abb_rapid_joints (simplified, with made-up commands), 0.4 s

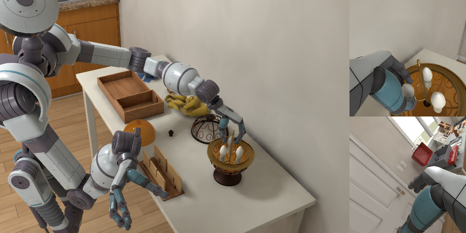R joints 30 -1 22 133 -63 -81 101, 490 -587 479, 69 -68 -25, -70 -72 0, 119, tips 21 -14 152, 30 130 154, 6 130 155. L joints 71 33 -68 84 46 -58 59, 835 74 192, 0 -29 -96, -100 -4 1, 32, tips 22 -31 153, 33 -83 154, 9 -84 154. Torso joints 562. Base. Camera 558 -1369 1379, 1 80 -59, 100 1 2
T_ROB_R: MoveAbsJ [29.7,-0.9,22.0,133.4,-63.4,-81.3,101.2], v10, fine, tool0;
T_ROB_R: g_MoveTo 119.0;
T_ROB_R: Set_thumb [21.3,-13.6,151.9];
T_ROB_R: Set_index [29.9,129.6,153.6];
T_ROB_R: Set_middle [5.7,130.2,154.5];
T_ROB_L: MoveAbsJ [70.6,33.3,-68.0,84.2,46.5,-58.3,59.1], v10, fine, tool0;
T_ROB_L: g_MoveTo 31.8;
T_ROB_L: Set_thumb [21.6,-31.5,153.5];
T_ROB_L: Set_index [33.2,-83.5,154.3];
T_ROB_L: Set_middle [9.0,-83.8,154.1];
Set_torso [561.9];
Set_base [0.0,0.0,0.0];

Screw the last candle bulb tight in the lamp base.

T_ROB_R: MoveAbsJ [29.7,-0.9,21.9,133.3,-63.5,-81.2,101.3], v10, fine, tool0;
T_ROB_R: Set_thumb [21.2,-13.5,151.9];
T_ROB_L: MoveAbsJ [62.1,20.2,-55.7,84.0,14.6,-93.0,99.0], v150, fine, tool0;
T_ROB_L: g_MoveTo 22.6;
T_ROB_L: Set_thumb [21.6,-37.5,153.4];
T_ROB_L: Set_index [33.1,-79.5,154.3];
T_ROB_L: Set_middle [9.4,-80.1,154.1];
Set_base [0.1,-0.1,0.0];
